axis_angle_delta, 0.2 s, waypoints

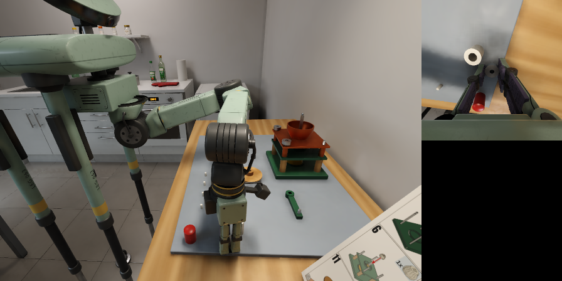R 556 -325 33, 0 0 -100, 22 -98 0, 26. Base. Camera 551 -617 429, -7 89 -45, 100 6 -4

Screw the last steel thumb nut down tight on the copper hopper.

position: 0.0 0.0 1.0; rotation: 0.33 0.08 -0.94 0.6; gripper: 1.8
base: 0.0 0.0 0.0
